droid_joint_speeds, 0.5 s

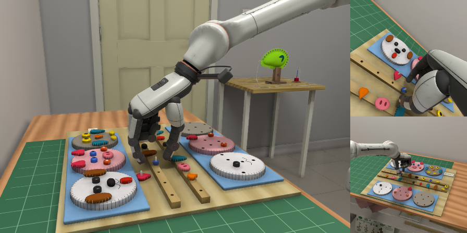R joints 14 25 89 0 34 -30, 753 -137 50, 0 -8 -100, 100 0 0, 23, tips 21 36 176, 22 98 178, 9 62 105, -14 57 94, -30 55 84. Torso joints 270. Base. Camera 909 497 321, -30 -92 -26, -95 31 1

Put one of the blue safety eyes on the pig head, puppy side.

[-0.29, -0.04, 0.16, -1.54, -0.11, 1.28, 0.83, 0.000, 0.000, 0.000, 0.000, 0.000, 0.000, 0.000, 0.000, 0.000, 0.000, 0.000, 0.000, 0.000, 0.000, 0.000, 0.000, 0.000, 0.000, 0.000]
